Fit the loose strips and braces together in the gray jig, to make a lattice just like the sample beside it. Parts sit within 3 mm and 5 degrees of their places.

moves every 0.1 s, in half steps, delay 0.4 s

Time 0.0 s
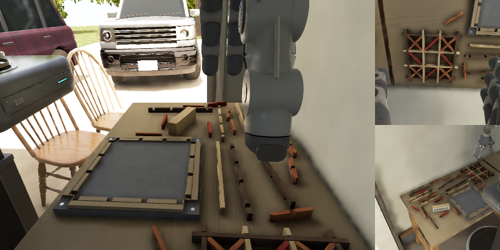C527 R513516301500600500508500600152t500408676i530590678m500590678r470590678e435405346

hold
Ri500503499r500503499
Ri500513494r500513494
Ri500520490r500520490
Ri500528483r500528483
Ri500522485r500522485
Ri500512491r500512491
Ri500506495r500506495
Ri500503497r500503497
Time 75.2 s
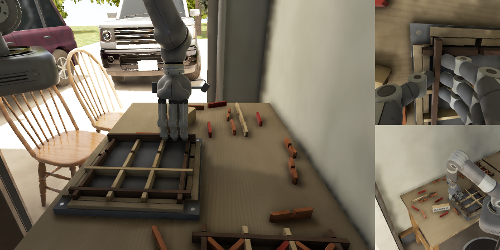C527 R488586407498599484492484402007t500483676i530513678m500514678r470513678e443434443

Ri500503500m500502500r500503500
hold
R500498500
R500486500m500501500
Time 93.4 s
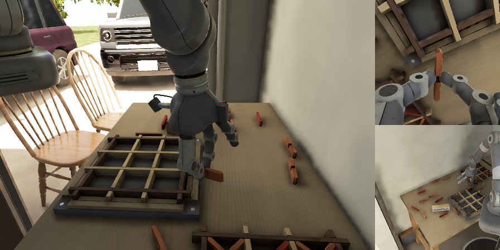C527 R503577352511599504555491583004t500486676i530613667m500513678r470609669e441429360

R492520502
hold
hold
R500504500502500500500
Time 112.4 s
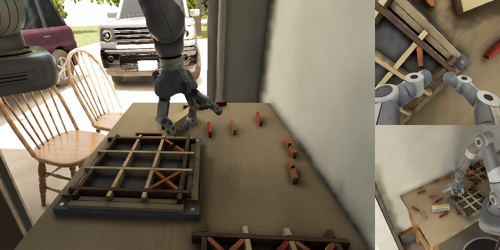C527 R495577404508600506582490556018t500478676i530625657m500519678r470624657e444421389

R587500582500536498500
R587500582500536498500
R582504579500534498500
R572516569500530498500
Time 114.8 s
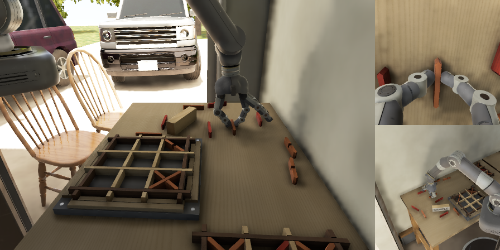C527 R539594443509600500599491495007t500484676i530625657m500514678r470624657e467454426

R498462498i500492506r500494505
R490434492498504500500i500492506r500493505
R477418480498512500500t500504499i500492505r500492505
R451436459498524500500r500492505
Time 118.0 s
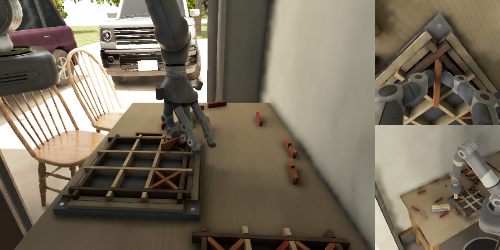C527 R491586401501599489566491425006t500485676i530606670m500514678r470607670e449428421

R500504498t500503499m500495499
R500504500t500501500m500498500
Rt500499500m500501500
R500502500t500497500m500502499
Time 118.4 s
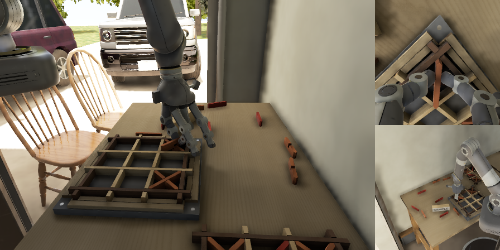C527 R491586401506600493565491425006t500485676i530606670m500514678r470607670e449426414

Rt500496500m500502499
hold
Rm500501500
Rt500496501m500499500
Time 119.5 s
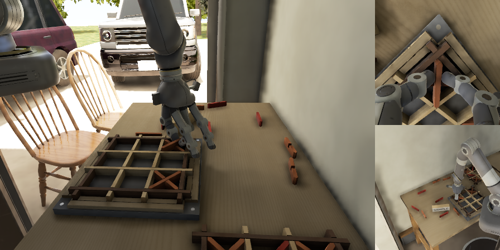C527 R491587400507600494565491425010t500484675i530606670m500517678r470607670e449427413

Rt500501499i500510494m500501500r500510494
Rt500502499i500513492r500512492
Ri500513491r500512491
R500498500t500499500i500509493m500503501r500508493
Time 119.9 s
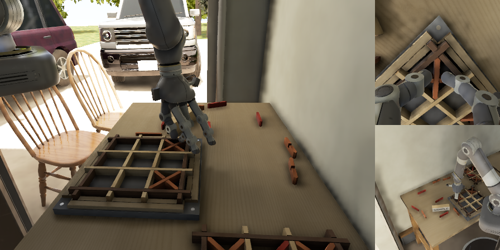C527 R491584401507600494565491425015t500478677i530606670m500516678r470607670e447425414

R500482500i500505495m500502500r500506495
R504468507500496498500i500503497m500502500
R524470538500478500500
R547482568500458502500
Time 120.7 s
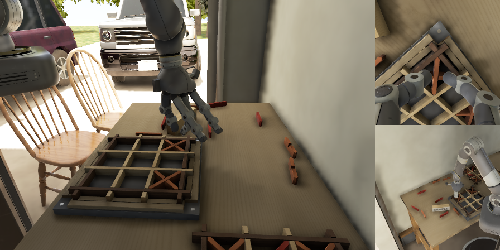C527 R493578404508600494571491430018t500478676i530624658m500519678r470625657e443421415

R557514578500450500500
R547528566502460500500
R526532537502476500500
R509528512
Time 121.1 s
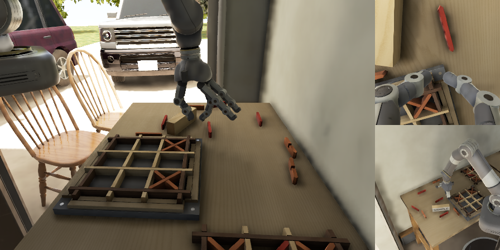C527 R507577424508600497594491467018t500478676i530624657m500519678r470625657e447426420

R502516502
hold
hold
R498500498
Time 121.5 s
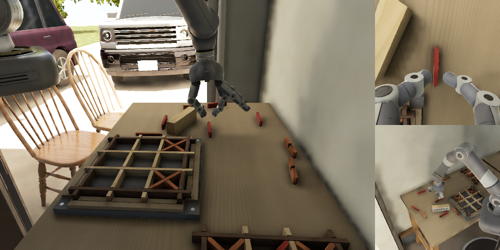C527 R517582438508600499600492497018t500478676i530624657m500519678r470625657e454434422

R499502496t500501500m500499500
R500512490
R499526484
R499536486
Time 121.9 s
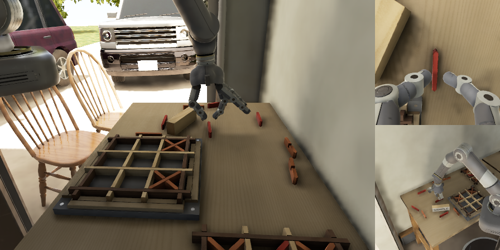C527 R517584438509600499600491497018t500478676i530624657m500519678r470625657e455436423

R499540494
R500530500
R500518500t500505500m500496500
R500508500t500506500
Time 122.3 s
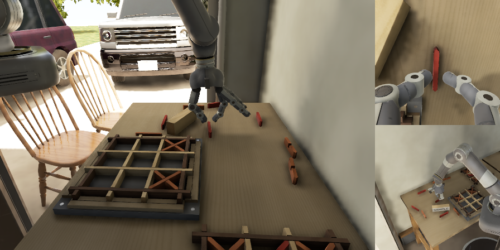C527 R517586437509600500600491497017t500479676i530624657m500519678r470625657e457437422

Rm500495500
R500502500t500506500m500495500
Rt500501500m500499500
Rt500504498i500497503m500495498r500498501
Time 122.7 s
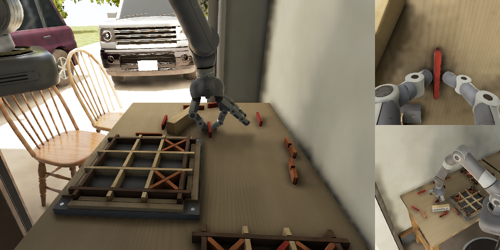C527 R517594436509600500600491497015t500480676i530624657m500518678r470625657e460441422

Rt500503498i500493506r500495504
R498498500t500505498m500493497r500493506
R498482500i500494505r500492506
R500462498500498500500i500494505m500494498r500492506
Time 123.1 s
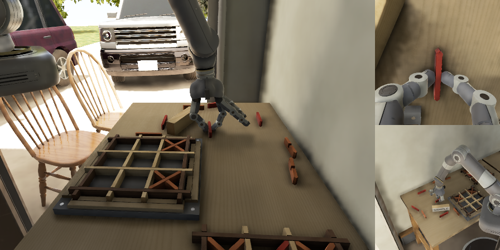C527 R517594435509600500600491497007t500485677i530624657m500515679r470625657e460442423

R496434489500494500500i500494504r500493505
R486416472498490500500i500498502r500494504
R467436442498480498500
R453470414496470499500i500498501r500497502
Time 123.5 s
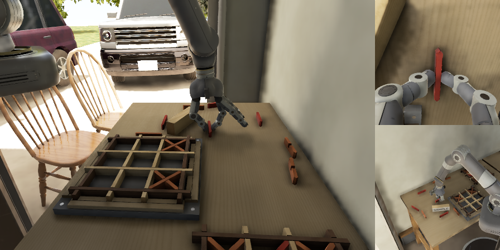C527 R517593436509600500600491497006t500485676i530618663m500514678r470618663e459441422

R448490399496464501500i500499500r500498501
R446498397496464501500
R444500397494464499500i500497502
R444500399494464499500
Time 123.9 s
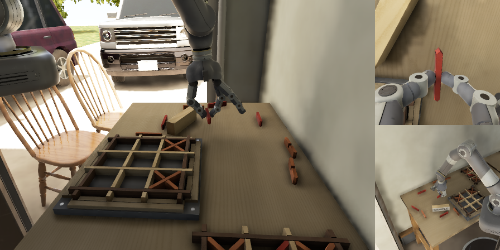C527 R513578429510600499599490506006t500485676i530614666m500514678r470610668e451429416

R446500399496464501500
R448502399496464501500
R452508408496468499500
R458516425498474498500
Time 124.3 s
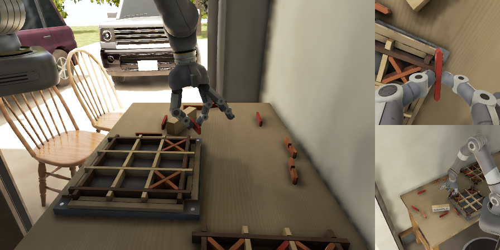C527 R501577406511599499593490534006t500485676i530612667m500514678r470608669e445422401

R474522454498484498500
R489526478498494500500
R499516496
hold
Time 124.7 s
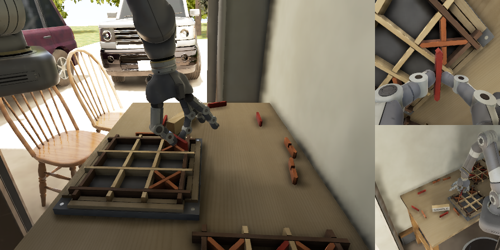C527 R489578384512599499581491559006t500485676i530609669m500514678r470608669e440419385

R500498500
hold
R500502500
R500506500502498500500
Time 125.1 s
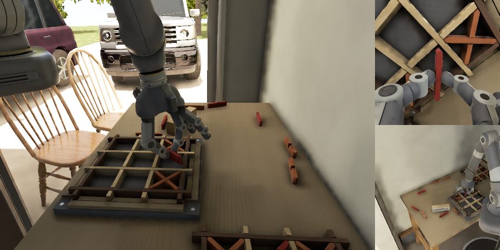C527 R486582378513599499576491565006t500485676i530609669m500514678r470608669e442421380

R500510498504498501500
R500512498504498501500
R500512500
R497506505
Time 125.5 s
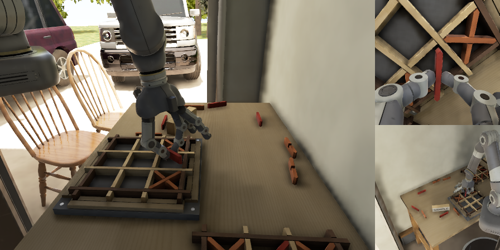C527 R486582378513599499576491565006t500485676i530609669m500514678r470608669e442421380

R495502505
R497504503505500503500
R500504500508500507500
R501504496510500508500
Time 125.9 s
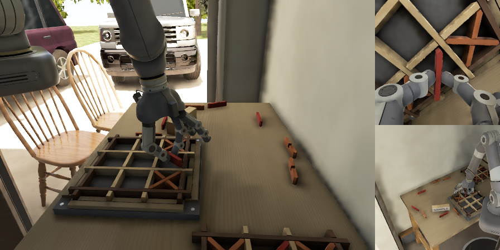C527 R486585377512599502575490565006t500485676i530609669m500514678r470608669e443424376

R503506497508500507500
R502508498505500503500
R502512498
R502514498
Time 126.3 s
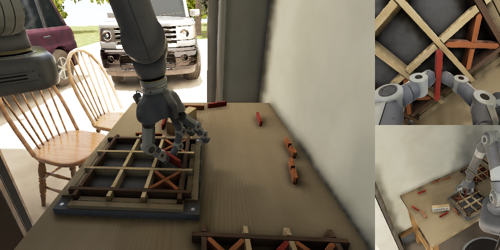C527 R485586378510599504575490565006t500485676i530609669m500514678r470608669e443425373

R500516500t500503499m500495498
Rt500501500m500498500
R500504500t500499500m500501500
Rt500498500m500502500
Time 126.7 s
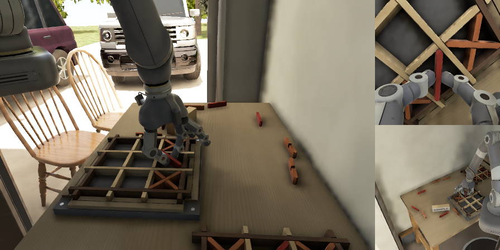C527 R486588378507599508575490565006t500485676i530609669m500514678r470608669e443428367

Rt500496500m500503500
Rt500496500m500504500
Rt500496500i500503498m500502500r500503498
Ri500509493r500510494
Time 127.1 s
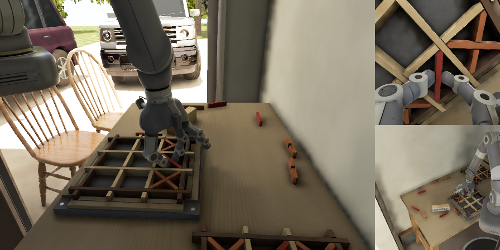C527 R486590378507599508575489565007t500485676i530609669m500515679r470608669e445429366

R500492500t500498500i500512491m500501500r500512492
R500474500i500511491r500511492
R505454513500496500500i500508494r500506494
R513440540500490500500i500505496
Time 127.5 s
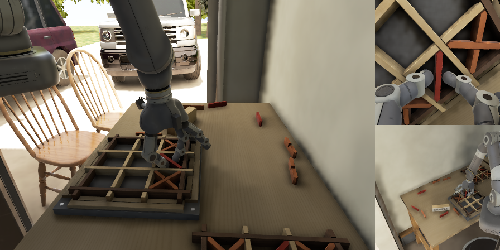C527 R486590378507599508575489565015t500480676i530610668m500519678r470609668e445429366

R525444568498482500500r500505496
R536472595498472500500r500505496
R542494610500468502500i500502498
R542502612500468502500r500503497
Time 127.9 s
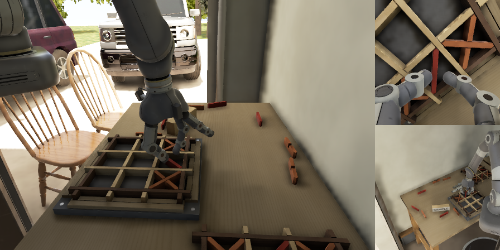C527 R486584379507599508575489566017t500479676i530622659m500519679r470620661e441425367

R540500612500468500500e538520543
R539500615500468498500e537522541
R540500612500468498500e536524545
R542500612500470500500
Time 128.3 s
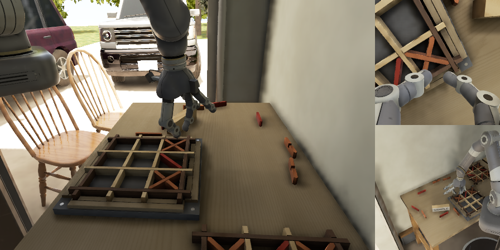C527 R495577401504600509558490581018t500479676i530622659m500520679r470624658e442423378

R542500612500470500500
R540500612502468498500
R540500610502468498500
R542498610500468498500
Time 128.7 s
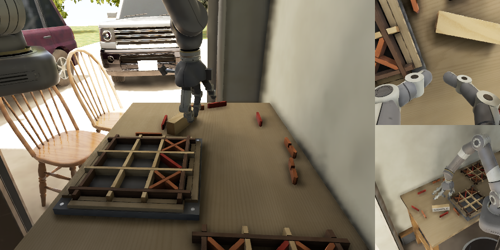C527 R503577426502600509537491593018t500479676i530622659m500520679r470624657e451428388

R542498612500468498500
R540500614502468500500
R540500612502470500500
R542500610500470498500
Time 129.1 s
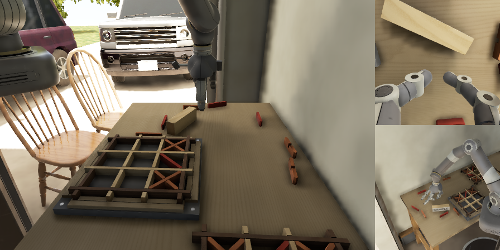C527 R513577451500600509513491599018t500479676i530622659m500520679r470624657e459436399

R538508604500470498500
R532522593502474498500
R525530568502482498500
R513532534502490498500
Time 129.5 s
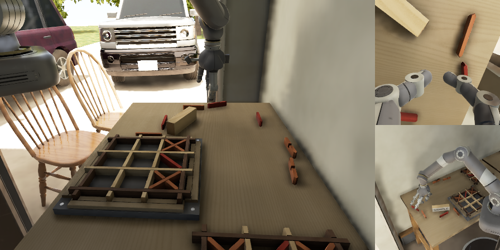C527 R522577477498600509488491599018t500479676i530622659m500520679r470624657e467448412

R504524509
R502510498
R502502498
hold
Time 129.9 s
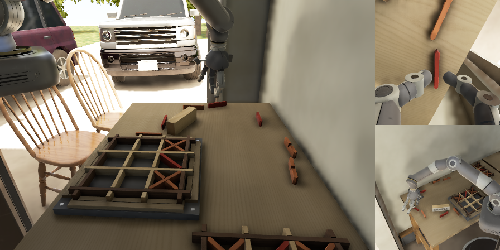C527 R528581494497600508472492596018t500479676i530622659m500520679r470624657e471463426

hold
R508512500t500501500m500499500
R515526503
R513538503
R507540503
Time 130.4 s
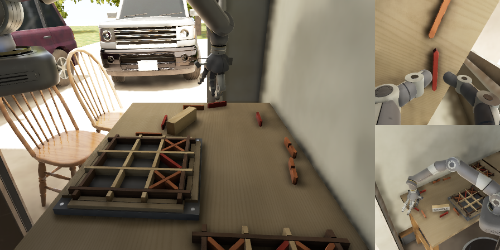C527 R529584495497600508470491595018t500479676i530622659m500520679r470624657e471466428

R502530500
R500518498t500505500i500502498m500495500
R500508500t500506500m500494500
R500504500t500506500m500494500
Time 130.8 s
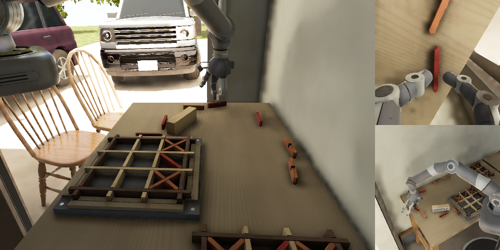C527 R531590496497600508471491595016t500479676i530622659m500519679r470624657e473471429

Rt500506500m500494500
Rt500503499m500496498
Rt500503498i500499500m500493497r500494505
Ri500497502r500493506
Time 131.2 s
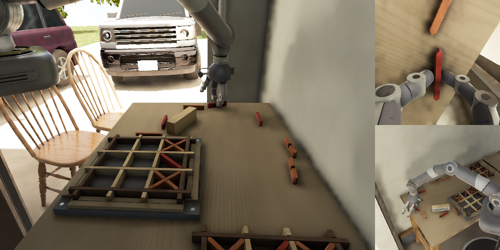C527 R531594495497600508471491595010t500483676i530622660m500516679r470624657e473474430

R500496500i500497503r500492506
R500480500i500499501r500492506
R497458497r500492506
R488428484500498500500e490442471
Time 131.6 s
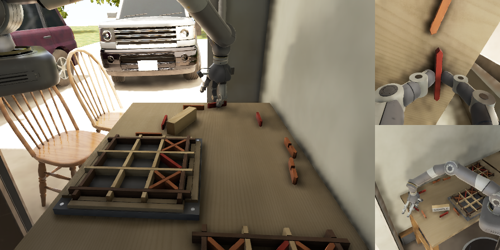C527 R531594495497600509471491595006t500485677i530621661m500514679r470623658e473474430

R476412464500496500500i500499501r500495503e484418454
R457438431500492498500e480410437
R439474407500488498500
R433496396502488500500
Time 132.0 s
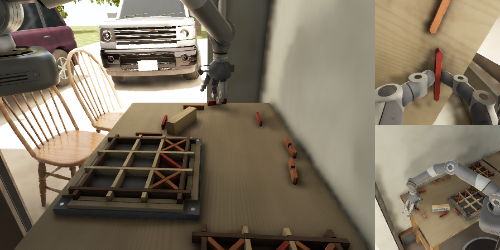C527 R531590495498600509470491595006t500484676i530616664m500514679r470613666e473471429

R433498396502488500500
R433500394500486500500
R433500396500486500500
R433500396500488500500
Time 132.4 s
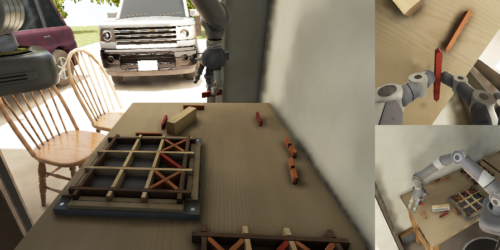C527 R522577481499600509465492593006t500484676i530616665m500514679r470608669e468452415

R433500396502488500500
R431500396502488500500
R433500396500488500500
R433500396500488498500
